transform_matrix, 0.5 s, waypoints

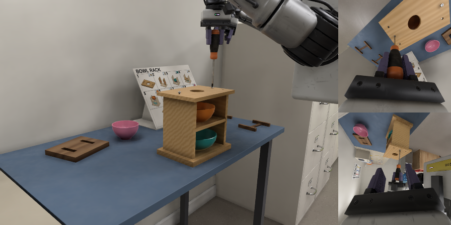R 461 -195 406, -11 67 -74, -90 -38 -21, 50. L 383 25 386, -1 0 -100, 78 63 0, 29. Base. Camera -71 915 368, 57 -79 -24, -81 -59 1
right matrix: 0.420 -0.901 -0.107 0.461 -0.643 -0.378 0.665 -0.195 -0.640 -0.211 -0.739 0.406; gripper: 0.050
left matrix: -0.626 0.780 -0.006 0.383 0.780 0.626 0.000 0.025 0.003 -0.005 -1.000 0.386; gripper: 0.029
base: 0.000 0.000 0.000

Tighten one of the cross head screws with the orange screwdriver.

right matrix: 0.421 -0.901 -0.107 0.461 -0.642 -0.379 0.667 -0.195 -0.641 -0.212 -0.738 0.406
left matrix: 0.429 0.903 -0.001 0.383 0.903 -0.429 0.002 0.025 0.002 -0.001 -1.000 0.382; gripper: 0.000
